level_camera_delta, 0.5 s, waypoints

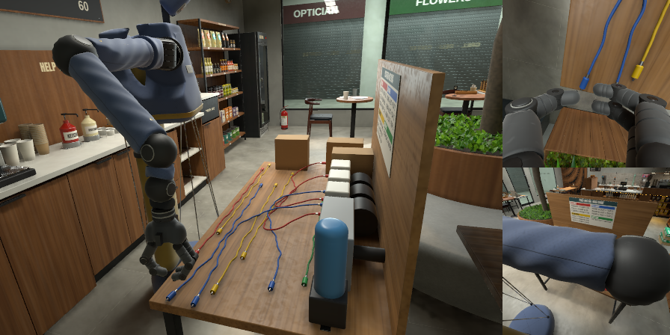R -257 563 708, -2 100 -7, 99 2 -13, 19, tips 0 -22 158, 15 20 160, -15 20 160. Base. Camera 637, -2 34 94, 100 5 0

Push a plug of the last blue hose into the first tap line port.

R501526503500514500501t500500500i500500500m500500500
